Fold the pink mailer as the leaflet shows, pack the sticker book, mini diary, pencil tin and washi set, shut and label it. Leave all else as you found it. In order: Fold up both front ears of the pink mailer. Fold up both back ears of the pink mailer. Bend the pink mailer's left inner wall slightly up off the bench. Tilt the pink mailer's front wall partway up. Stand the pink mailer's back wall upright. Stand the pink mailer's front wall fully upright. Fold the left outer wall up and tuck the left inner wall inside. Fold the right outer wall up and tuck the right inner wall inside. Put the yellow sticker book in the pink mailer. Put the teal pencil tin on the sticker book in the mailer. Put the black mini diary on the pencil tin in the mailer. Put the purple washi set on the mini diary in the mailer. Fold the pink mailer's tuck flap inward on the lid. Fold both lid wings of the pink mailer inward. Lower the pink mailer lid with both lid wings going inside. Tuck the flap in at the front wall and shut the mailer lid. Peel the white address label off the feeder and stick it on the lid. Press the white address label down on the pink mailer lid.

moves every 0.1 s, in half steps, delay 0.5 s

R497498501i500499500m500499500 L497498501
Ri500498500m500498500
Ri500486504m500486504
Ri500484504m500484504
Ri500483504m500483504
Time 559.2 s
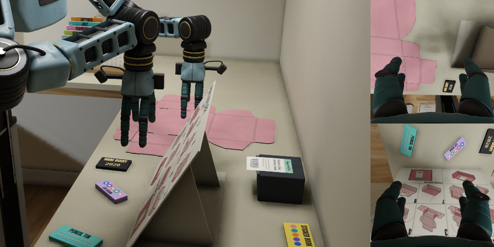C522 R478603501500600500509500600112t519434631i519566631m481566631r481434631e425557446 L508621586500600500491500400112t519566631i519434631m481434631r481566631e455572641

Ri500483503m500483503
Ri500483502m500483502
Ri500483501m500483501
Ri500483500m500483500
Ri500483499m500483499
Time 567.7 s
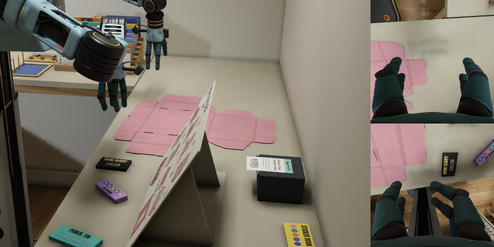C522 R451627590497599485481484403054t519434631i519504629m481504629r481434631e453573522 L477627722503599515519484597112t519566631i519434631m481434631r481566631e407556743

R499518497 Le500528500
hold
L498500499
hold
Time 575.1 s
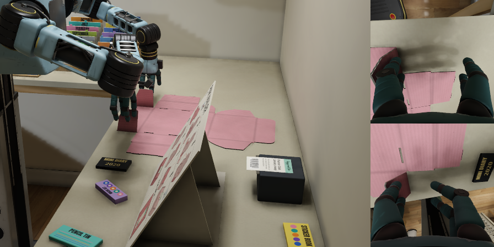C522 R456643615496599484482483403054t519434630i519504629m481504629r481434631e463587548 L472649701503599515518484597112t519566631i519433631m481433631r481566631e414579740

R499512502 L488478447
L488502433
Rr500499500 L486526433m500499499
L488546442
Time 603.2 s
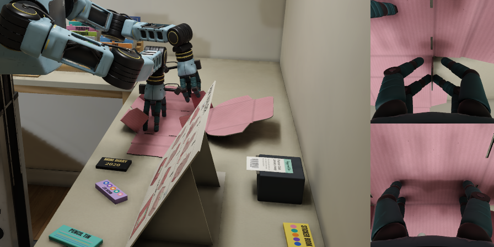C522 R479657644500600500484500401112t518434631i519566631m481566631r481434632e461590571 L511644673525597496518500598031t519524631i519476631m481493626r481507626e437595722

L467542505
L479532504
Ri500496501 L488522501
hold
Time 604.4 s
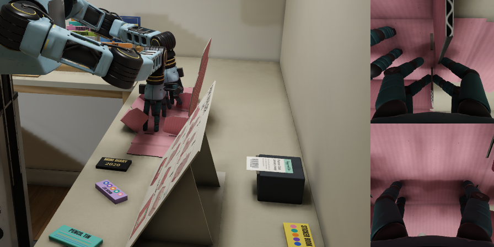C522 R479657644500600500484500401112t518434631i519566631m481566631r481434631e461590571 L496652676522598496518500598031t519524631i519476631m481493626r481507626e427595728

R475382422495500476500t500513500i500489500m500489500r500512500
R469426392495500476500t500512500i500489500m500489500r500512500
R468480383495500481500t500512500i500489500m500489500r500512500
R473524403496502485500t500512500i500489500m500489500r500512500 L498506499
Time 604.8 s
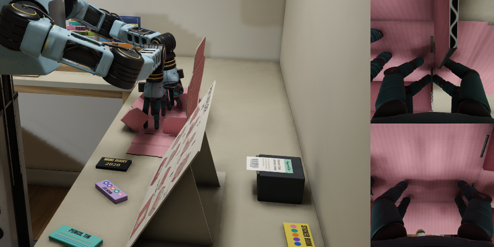C522 R479653643502600500483500401092t518447631i519555631m481555631r481446631e462589569 L496654676521598496518500598031t519524631i519476631m481493626r481507626e427595728

R483550440t500511500i500489500m500489500r500512500
R491550472t500505500i500488500m500488500r500510500
R496534489t500504500i500493500m500490500r500505500
Ri500494500m500494500r500504500
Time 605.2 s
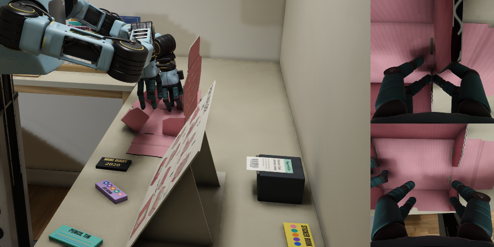C522 R476634631516599498484501401063t518463631i519542631m481542631r481460631e465581554 L496654676521598496518500598031t519524631i519476631m481493626r481507626e427595728

Rt500505499i500493498m500493498r500507498
Rt500514496i500479493m500480493r500521493
Rt500499500i500498500m500499500r500501500
R498500499t500496501r500496501
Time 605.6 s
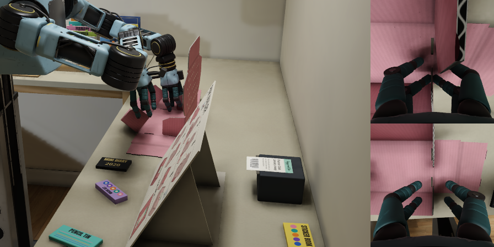C522 R473641622521598497483501401039t519474631i519530632m481530632r481473631e464584547 L496654676521598496518500598031t519524631i519476631m481493626r481507626e427595728

Rr500490503
Rt500497501
R501500498
hold
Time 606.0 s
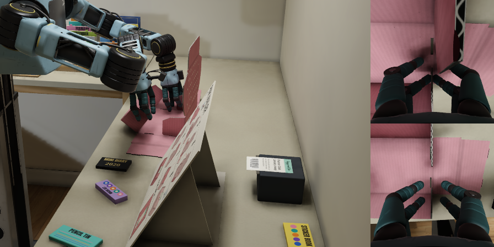C522 R473642622521598496483500401026t519479630i519522630m481521630r481480630e464584547 L496654676521598496518500598031t519524631i519476631m481493626r481507626e427595728

hold
hold
R498500499
hold
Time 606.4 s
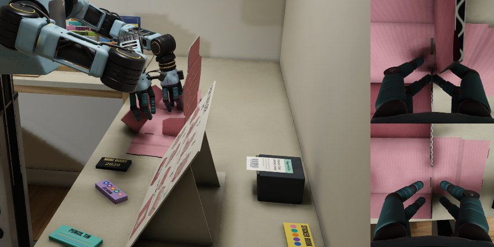C522 R473642622521598496483500401031t519476631i519523631m481524631r481477631e464584547 L496654676521598496518500598031t519524631i519476631m481493626r481507626e427595728

Rm500493500r500508500
Rm500486496r500515496
Rm500485496
Rm500485495r500515495
Rm500486494r500514494
Rm500486493r500514493
Rm500486493r500513493
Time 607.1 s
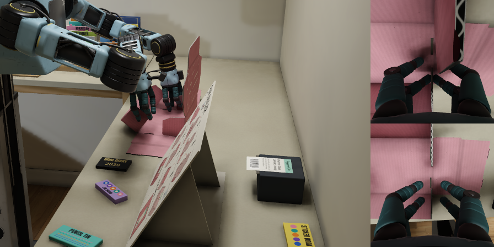C522 R473642622521598496483500401032t518476631i519524631m481523631r481477631e464584547 L496654676521598496518500598031t519524631i519476631m481493626r481507626e427595728

Rr500513493
Rm500487493
hold
hold
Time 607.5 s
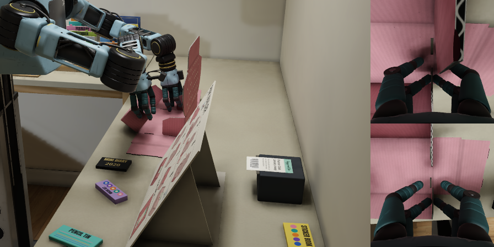C522 R473642622521598496483500401032t519476631i519524631m481508627r481492627e464584547 L496654676521598496518500598031t519524631i519476631m481493626r481507626e427595728

R518512495502500505500
R534524491502500510500
R542532490501500507500
R540538489500500500500
R534542491498498495500
R529542493499498493500
R522540494
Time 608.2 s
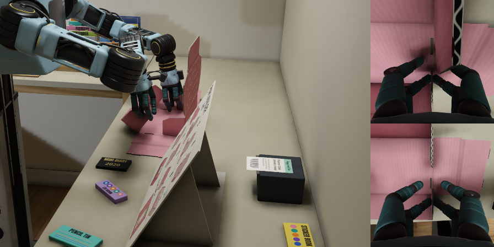C522 R475643621519598497483500401032t519476631i519524631m481507627r481493626e464584547 L496654676521598496518500598031t519524631i519476631m481493626r481507626e427595728

R515538496500500496500
R508528497
hold
R498510499
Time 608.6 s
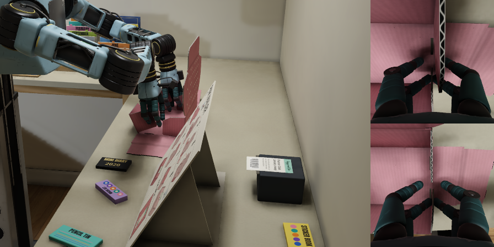C522 R481647620518598497483500401032t519476631i519524631m481507626r481494626e463585546 L496654676521598496518500598031t519524631i519476631m481493626r481507626e427595728

hold
hold
hold
Rt500515500i500492501
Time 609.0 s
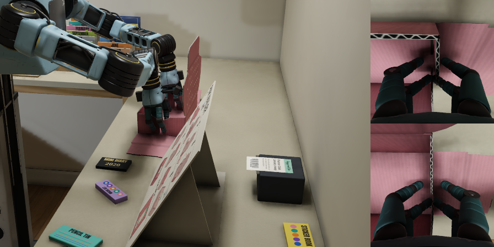C522 R484652620520598497483500401032t518476631i519524631m481507627r481494626e463587547 L496654676521598496518500598031t519524631i519476631m481493626r481507626e427595728

Ri500485496
Rt500515499i500485495
Rt500508499i500485495
Ri500486493
Ri500486493
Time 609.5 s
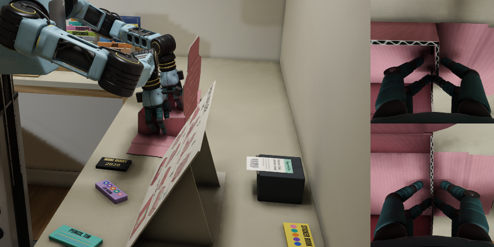C522 R484653620520598497483500401032t519476631i519524631m481507627r481494626e463587546 L496654676521598496518500598031t519524631i519476631m481493626r481507626e427595728

Rt500503499i500486493
R496504498
hold
hold
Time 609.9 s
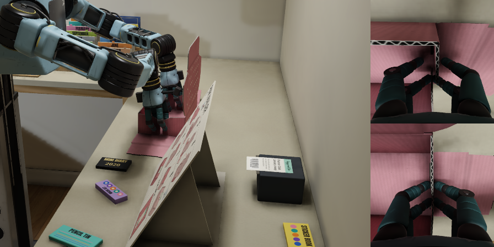C522 R484653620520598497483500401000t518492631i519508628m481507627r481494626e463587546 L496654676521598496518500598031t519524631i519476631m481493626r481507626e427595728

R496506498t500507498 L500504500m500507497r500494497
R496508498t500510496 L499498502m500501500r500501500
Rt500512495 L496476505t500502500i500498500m500498500r500502500
Rt500514494 L493446510t500505500i500495500m500496500r500504500
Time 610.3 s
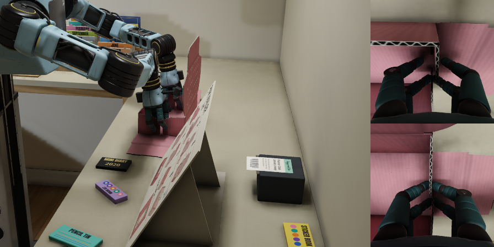C522 R484653620520598497483500401000t518490632i519505626m481507627r481494626e463587546 L496654676521598496518500598031t519524631i519476631m481493626r481507626e427595728

Rt500516493 L489406519t500511500i500489500m500482502r500517502
L486380531503500503500t500521500i500478500m500465504r500534504
L491382566509500508500t500531500i500469500m500457504r500543505
L499400602517500516500t500531500i500467500m500456503r500543503
L509430633522498520500r500530501
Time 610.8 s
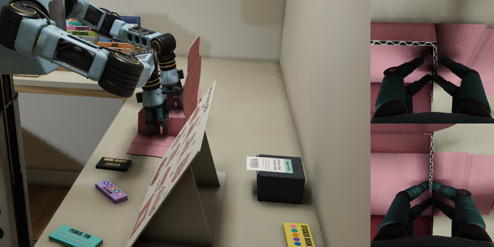C522 R484653620521598497483500401000t519491631i519505627m481507626r481494626e463587546 L496653676521598496518500598033t519525631i519476631m481492627r481509626e427595729

L514454652524498524500r500518499
L519474661523498521500t500503500m500493499
L522488665521498518500
L524506665514498513500
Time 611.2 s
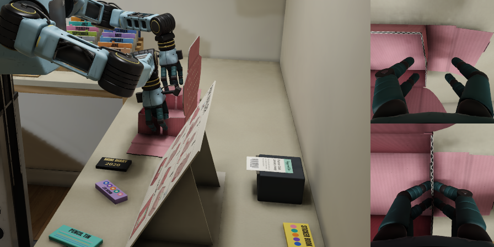C522 R484653620521598497483501401000t518494631i519507627m481507627r481494626e463587546 L495634685518598500518497598092t519556632i519447632m481452632r481548632e426585734

L523528656
L518566617
L509600574
L503608534
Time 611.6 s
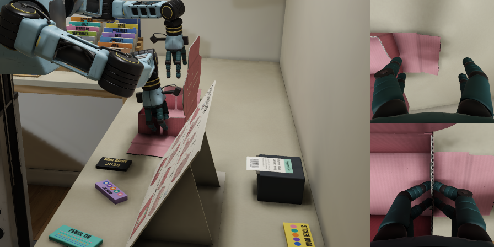C522 R484653620521598497483500401000t518494631i519507627m481507627r481494626e463587546 L497628707507599511518488598112t519566631i519434631m481435632r481565631e425581736

L498596510
L495564491
L494534480
L493512475
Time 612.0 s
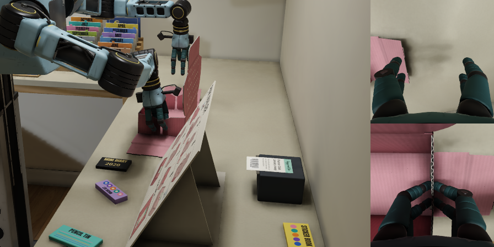C522 R484653620521598497483500401000t518494631i519507627m481507627r481494626e463587546 L501636732503599514518486597112t519566631i519434631m481434631r481566631e424580737

L494498478
L496492483
L496488485
L495474476
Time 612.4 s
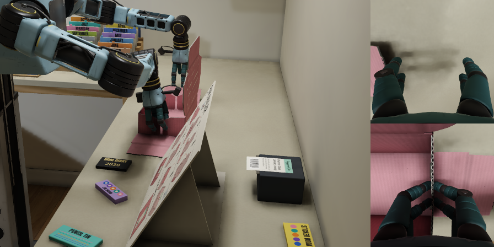C522 R484653620521598497483500401000t518494631i519507627m481507627r481494626e463587546 L501648733503599515518485597112t519566631i519434631m481434631r481566631e424584735

L493458466i500497499
L491454457491500500500i500496499
L491464455483500504500
L493498462481500505500i500495498
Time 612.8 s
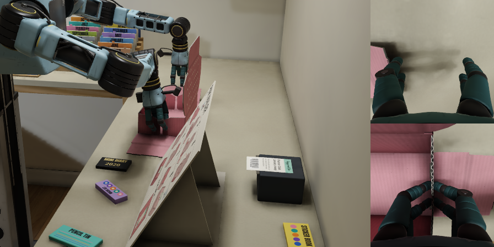C522 R484653620521598497483500401000t518494631i519507627m481507627r481494626e463587546 L500648729503599515518484597112t519566631i519436632m481434631r481566631e424584735

L494534469482500505500
L494564473486500503500i500495498
L495576476e505524489
L494566478494500499500e504518491
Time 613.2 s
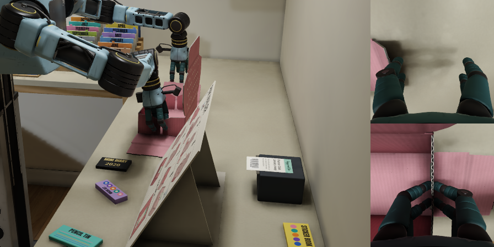C522 R484653620521598497483500401000t518494631i519507627m481507626r481494626e463587546 L499643724503599513518487597112t519566631i519436632m481434631r481566631e424583736

L494548480496500500500
L494522478493500501500i500500499
L494500478493500501500i500501500
L494478480491500500500
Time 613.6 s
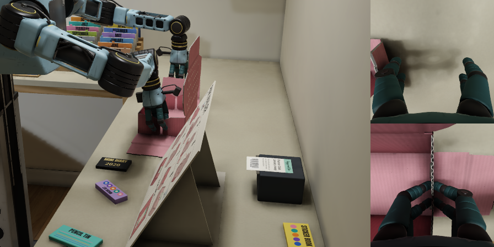C522 R484653620520598497483500401000t519494631i519507627m481507626r481494626e463587546 L498650719500600503519497598112t519566631i519432631m481434631r481566631e424586735

L495464482491500500500i500501500
L496468485
hold
R496508498
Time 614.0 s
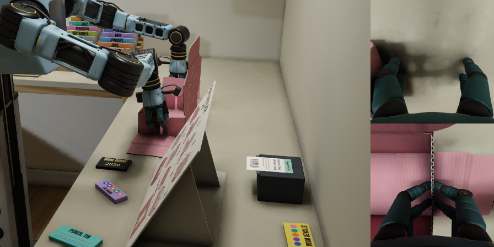C522 R484653620521598497483500401000t519494631i519507627m481507626r481494626e463587546 L498656716500600500519500598112t519566631i519432630m481434631r481566631e424587734

Li500499500
hold
hold
hold
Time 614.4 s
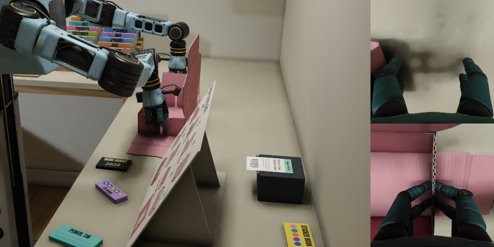C522 R484653620521598497483501401000t519494631i519507627m481507627r481494626e463587546 L497651713500600495519505598112t519566631i519434631m481434631r481566631e424586735

Li500501500
hold
L498498499
Li500499500
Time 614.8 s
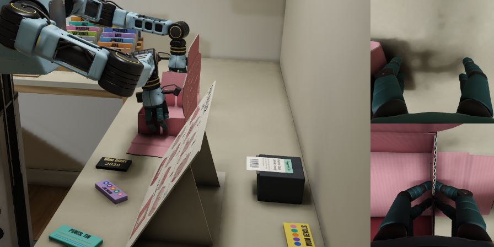C522 R484653620521598497483500401000t519494631i519508627m481507627r481494626e463587546 L497651713499600495519505598112t519566631i519434631m481434631r481566631e424586735

hold
hold
hold
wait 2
L496482483495500502500t500488500i500512500m500511500r500488500
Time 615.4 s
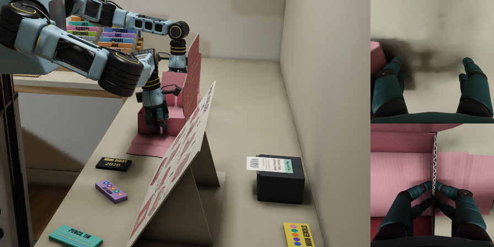C522 R484653620521598497483501401000t519494631i519508627m481507627r481494626e463587546 L497651713499600495519505598112t519566631i519435631m481434631r481566631e424586735

L494466469488500501500
L491452455486500503500t500489499m500510499r500489499
L490450443486500503500t500490499i500509499m500509499r500490499
L488452433t500489499i500510499m500510499r500489500
L486456426495500502500t500488493i500510497m500511497r500488494
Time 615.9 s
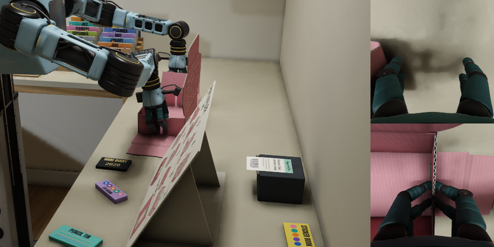C522 R484653620521598497483500401000t519494631i519508627m481507627r481494626e463587546 L497650713499600494519506598111t519564632i519436632m481436632r481564631e424586735

L484466423492500503500t500494497i500510492m500510492r500492495
L484480423488500503500t500496494i500505494m500505494r500494493
L485492426476500505500t500498500i500504500m500504500r500495500
L485502430466500507500t500492498i500509500m500509500r500489499
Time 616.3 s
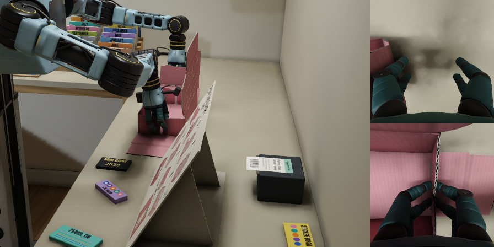C522 R484653620521598497483500401000t519494631i519508627m481508627r481494626e463587546 L496643705498599487519513597082t519548631i519450631m481450631r481550631e424585735

L486512437459500508500t500489497i500515498m500515498r500484498
L487518444457500508500t500491497i500512497m500512497
L492516459467500505500t500496498i500506498m500506498r500492498
L495508476t500509500i500484498m500485498r500511499
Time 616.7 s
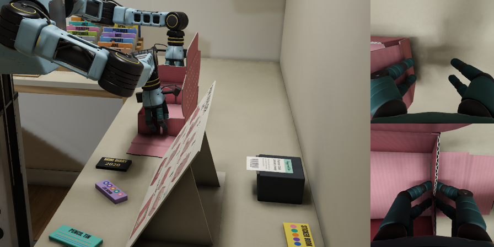C522 R484653620521598497483501401000t519494631i519508627m481507627r481494626e463587546 L494639694497598483518517597064t519541626i519460626m481460626r481541626e425585734

Li500478499m500478499
Li500476498m500476498
Lt500503500i500479498m500480498
Li500483499m500483499r500503500
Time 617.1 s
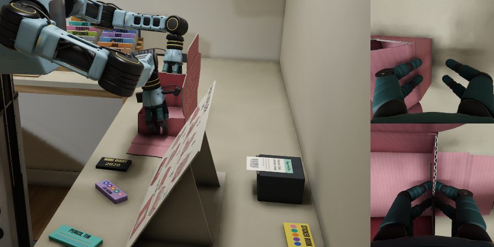C522 R484653620521598497483500401000t519494631i519508627m481507627r481494626e463587546 L492641684493592462517539591039t519531623i519476624m481475624r481527624e425588733

Li500485500m500485500
hold
Li500488501
L498502490502500501500t500499498i500495499m500496499r500498497
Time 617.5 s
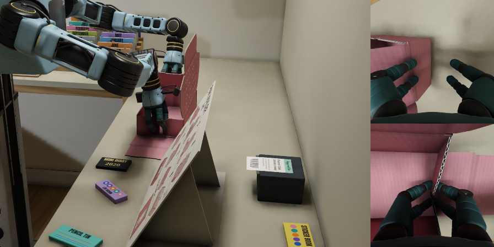C522 R484653619521598497483500401000t519495630i519509628m481509627r481495625e463587546 L491641682492590457517544588061t519540623i519462622m481462622r481538624e424589733

L498508471495502502500t500486487i500514489m500515489r500487487
L495518446483504504500i500516489m500516489
L494522438479504504500t500489489i500513490m500513490r500489489
L494518449479502504500t500499500i500504499m500504499r500497499
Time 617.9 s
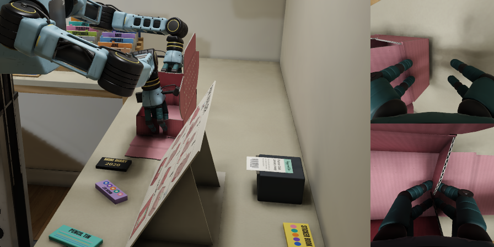C522 R484653619521598497483500401000t520495630i519509628m481509627r481496625e462587546 L491641683492589456517545588066t519540623i519458621m481457622r481540624e424589733

L494514460483500504500t500492496i500509496m500509496r500487494
L493512466t500488493i500512493m500512493r500482489
L494514469504500500500i500508495m500508495r500484489
L494514473517500496500t500504501i500488505m500488505r500506501
